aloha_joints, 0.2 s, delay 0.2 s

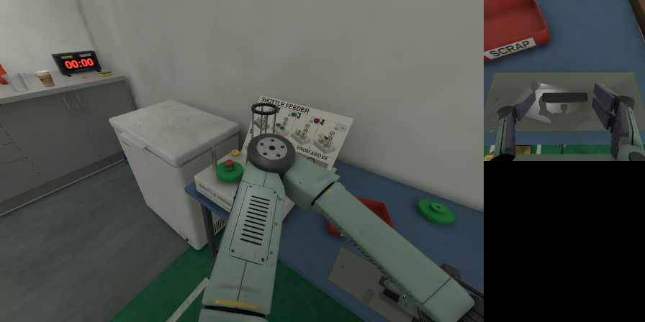R joints 25 104 94 137 117 87 -108, 281 -449 -6, 30 -49 -82, -85 -53 0, 96. Torso joints 618. Base. Camera 239 -28 513, 76 -25 -59, -31 -95 0
[0.442, 1.812, 1.640, 2.389, 2.047, 1.516, -1.885, 0.80, 0.618, 0.000, 0.000, 0.000]

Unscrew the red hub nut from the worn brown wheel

[0.203, 1.909, 1.462, 2.439, 1.827, 1.440, -1.384, 0.47, 0.618, 0.000, 0.000, 0.000]
